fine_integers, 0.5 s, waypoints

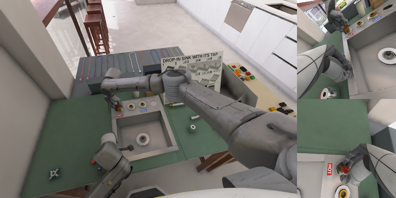R 658 70 892, -21 -37 -91, 46 78 -43, 33, tips 15 26 134, 26 75 135, 7 76 136, -11 43 71. L 411 104 870, 0 0 -100, -98 -22 0, 5, tips 17 -40 134, 25 -61 135, 6 -62 135, -11 -43 72. Base. Head -12 50. Camera 129 -15 1560, 63 -13 -77, -21 -98 0
65826,6998,89152,-7858,-28583,6406,3313,1452,2596,13407,2596,7494,13513,691,7563,13566,-1100,4316,7126,41137,10433,86970,24494,-19639,-3,525,1676,-3966,13409,2548,-6054,13517,644,-6167,13534,-1062,-4344,7165,0,0,0,-2098,8721

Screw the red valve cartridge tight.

65666,7023,89116,7479,-30810,6853,3289,1439,2610,13406,2598,7484,13513,692,7544,13559,-1099,4316,7136,41125,10505,86554,24522,-19660,-18,719,1676,-3860,13498,2548,-6158,13518,642,-6163,13533,-1060,-4344,7175,1,6,4,-2124,8698
